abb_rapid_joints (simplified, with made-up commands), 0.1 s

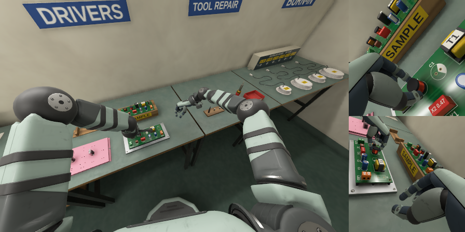R joints 98 22 39 51 -14 -58 -54, 599 -107 107, -32 30 -90, 48 87 12, 4, tips 13 27 104, 13 51 106, 6 37 62, -9 34 55. L joints 120 5 26 104 36 20 17, 545 151 49, 1 0 -100, -97 -26 -1, 8, tips 13 -24 105, 13 -51 106, 6 -38 52, -8 -36 46. Torso joints 721. Base. Camera 133 -12 651, 65 -10 -76, -14 -99 0
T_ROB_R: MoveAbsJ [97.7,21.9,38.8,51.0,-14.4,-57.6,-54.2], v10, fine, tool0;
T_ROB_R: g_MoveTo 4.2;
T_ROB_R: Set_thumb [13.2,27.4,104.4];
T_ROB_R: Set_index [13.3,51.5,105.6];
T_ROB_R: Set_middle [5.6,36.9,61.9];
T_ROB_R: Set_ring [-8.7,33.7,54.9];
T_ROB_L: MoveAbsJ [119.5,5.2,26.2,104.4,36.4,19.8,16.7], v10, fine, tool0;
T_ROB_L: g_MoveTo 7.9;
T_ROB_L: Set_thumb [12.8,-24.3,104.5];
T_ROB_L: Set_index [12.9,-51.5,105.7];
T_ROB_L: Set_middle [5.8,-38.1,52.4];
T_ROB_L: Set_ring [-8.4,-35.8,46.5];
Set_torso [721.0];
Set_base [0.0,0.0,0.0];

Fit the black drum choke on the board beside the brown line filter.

T_ROB_R: Set_thumb [13.3,27.2,104.5];
T_ROB_R: Set_index [13.2,51.6,105.6];
T_ROB_R: Set_middle [5.6,36.3,61.6];
T_ROB_R: Set_ring [-8.7,33.7,55.0];
T_ROB_L: MoveAbsJ [119.1,5.2,26.0,104.2,36.2,20.0,16.5], v20, fine, tool0;
T_ROB_L: g_MoveTo 0.0;
T_ROB_L: Set_thumb [13.8,-24.3,104.5];
T_ROB_L: Set_index [12.9,-50.5,105.7];
T_ROB_L: Set_middle [5.8,-38.1,52.3];
T_ROB_L: Set_ring [-8.3,-35.4,46.8];
Set_base [0.1,0.0,0.0];
